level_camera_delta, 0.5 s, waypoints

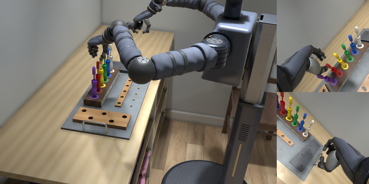R 40 627 1745, 0 100 0, -100 0 -2, 11, tips 17 28 106, 18 66 108, 6 44 74, -10 40 66, -21 39 59. L -156 620 1398, -12 98 14, 81 18 -56, 26, tips 14 -27 125, 24 -68 125, 6 -67 125, -10 -41 60, -22 -40 55. Base. Camera 854, 2 50 87, 100 -5 0

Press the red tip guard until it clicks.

R500500500500500500501t500499500i500500500m500500500r500500500l501500499 L498492496514490512503t501502500i500500500m500498500r500500504l500500503 B500500500
